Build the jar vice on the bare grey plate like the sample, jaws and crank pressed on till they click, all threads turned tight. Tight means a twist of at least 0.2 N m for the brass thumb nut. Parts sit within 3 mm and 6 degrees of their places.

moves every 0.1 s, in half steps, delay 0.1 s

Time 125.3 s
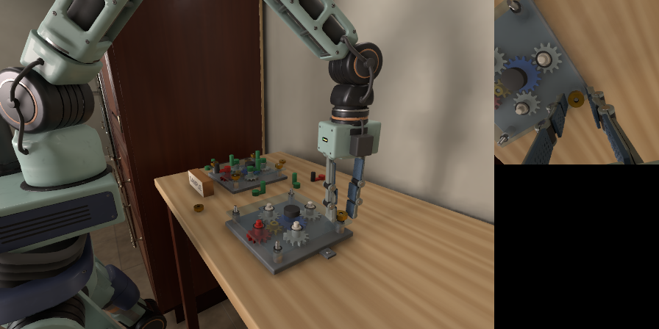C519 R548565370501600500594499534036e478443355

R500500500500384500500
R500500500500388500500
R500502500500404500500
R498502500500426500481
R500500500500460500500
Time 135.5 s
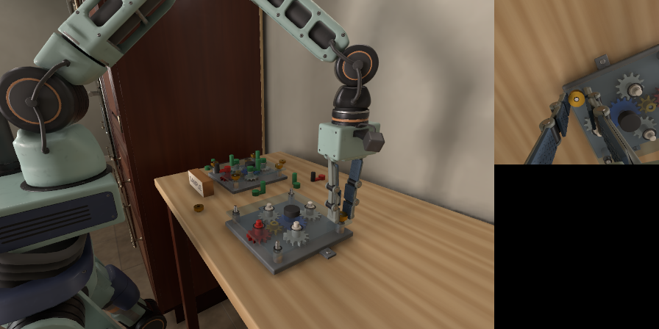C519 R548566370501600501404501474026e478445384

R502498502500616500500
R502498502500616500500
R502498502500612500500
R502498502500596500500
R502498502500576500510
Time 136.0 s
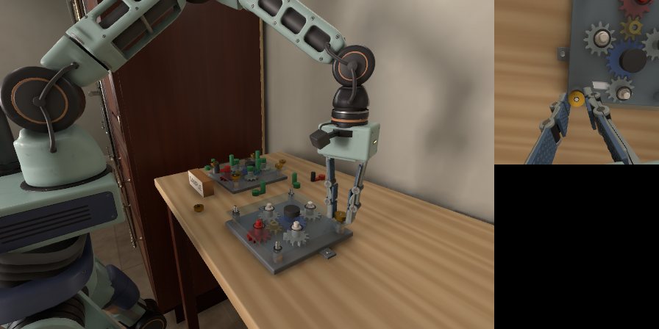C519 R548566370501600501430500571026e478448394

R502498502500542500500
hold
hold
hold
hold
R498500500500472500500
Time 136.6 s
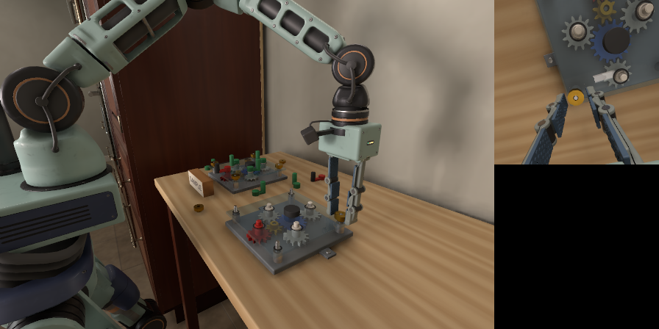C519 R548566370501600501451500587036e478450397

R498500500500440500500
R500498498500412500500
R500500498498394500500
R500500500500386500500
R500500502500384500500
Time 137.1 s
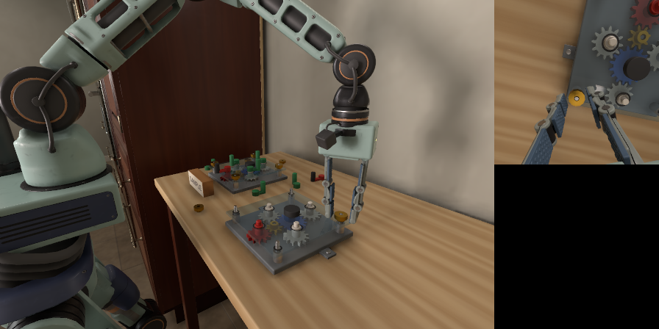C519 R548565370501600500410501543036e478447391

R500500500500384500500
R498500500500386500500
R500500500500386500500
R500500500500386500500
R500500500500384500500
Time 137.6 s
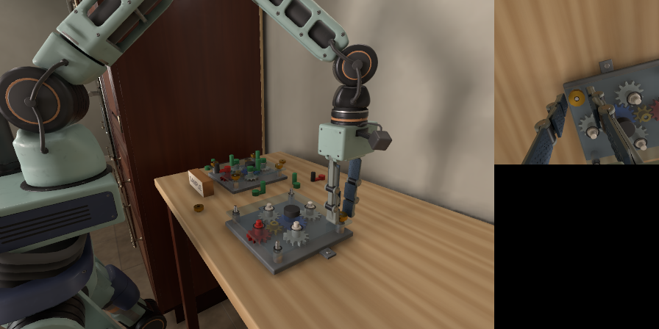C519 R548565370501600501420501440036e477444381

R500500500500386500500
R500500500500384500500
R500500500500384500500
R500500500500384500500
R500500500500386500500
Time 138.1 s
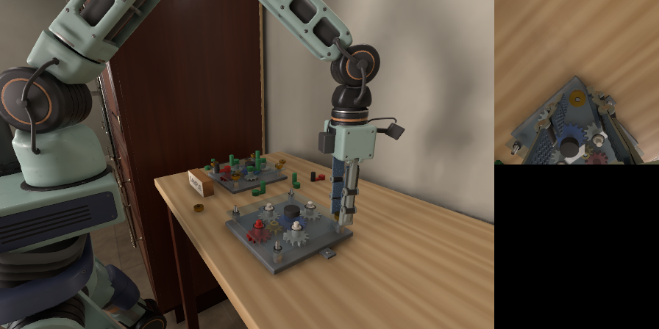C519 R548565370501600500517500402036e478442371

R500500500500384500500
R500500500500386500500
R500502500500384500500
R500502500500384500500
R500500500500386500500
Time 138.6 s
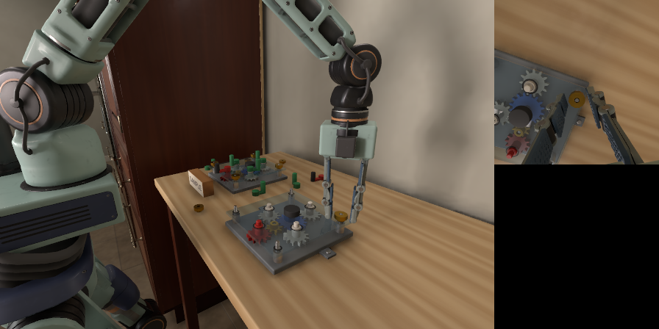C519 R548565370501600500595499470036e478443361

R500500500500386500500
R500500500500384500500
R500500500500386500500
R500500500500386500500
R500502500500388500500
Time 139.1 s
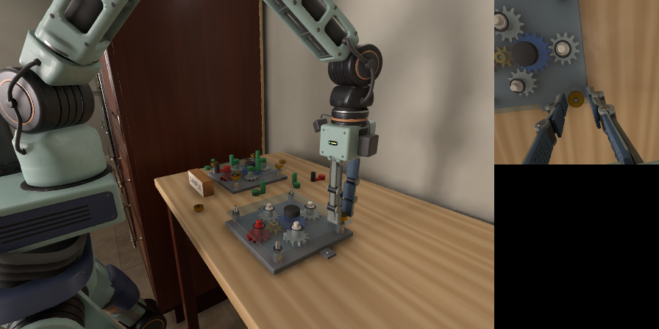C519 R548565370501600500571499570036e478445351

R500502500500404500500
R500500500500426500480
R498500500500460500500
hold
R500500502502498500500
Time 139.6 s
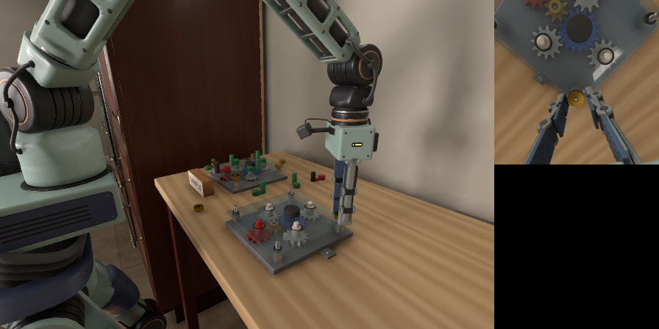C519 R548565370501600500502500600028e478447344

hold
hold
hold
hold
R500500502500530500500
R500500502500562500500
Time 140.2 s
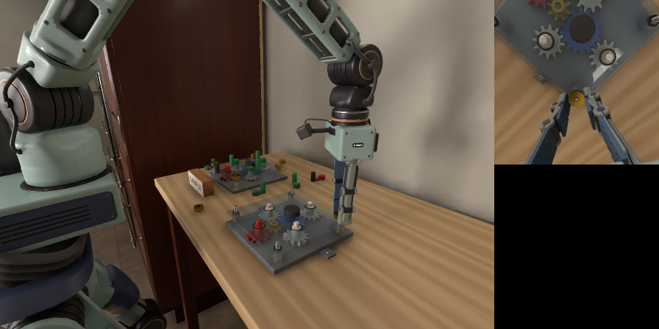C519 R548565370501600500501500600026e478447344

R500500502500590500500
R500500502500606500500
R500500504500614500500
R500500504500616500500
R500500504500618500500
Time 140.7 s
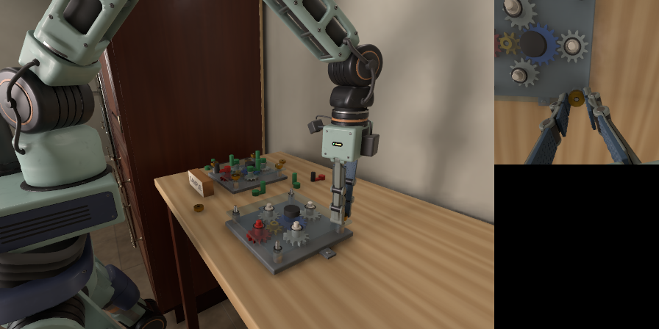C519 R548566370501600500574499567026e478444352

R500500504500616500500
R500500504500618500500
R500500504500616500500
R500500504500614500500
R500500504500616500500
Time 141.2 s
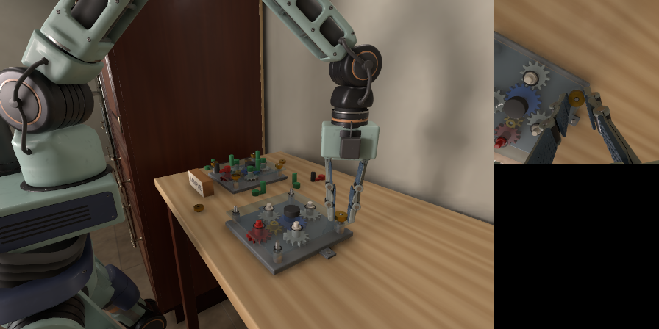C519 R548566370501600500593499464026e478443362

R500500504500614500500
R500500502500616500500
R502500502500618500500
R502500502500616500500
R502498502500614500500
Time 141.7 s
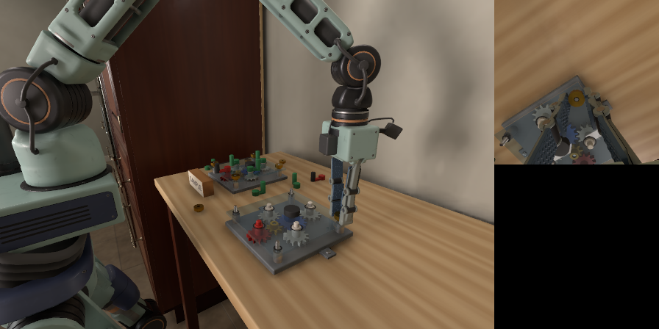C519 R548566370501600500511500401026e478443372

R502498502500616500500
R502498502500614500500
R502498502500614500500
R502498502500616500500
R502498502500616500500
